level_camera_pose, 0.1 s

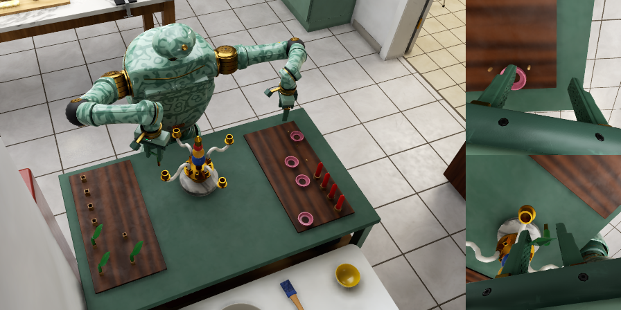R -220 1254 996, -1 100 -2, -95 -1 32, 34. L 273 1386 1359, -1 100 0, -11 0 99, 70. Base. Camera 1509, 3 78 63, 100 -4 0
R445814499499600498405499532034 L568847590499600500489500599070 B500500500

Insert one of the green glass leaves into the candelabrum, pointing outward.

R448811505499600499419499558025
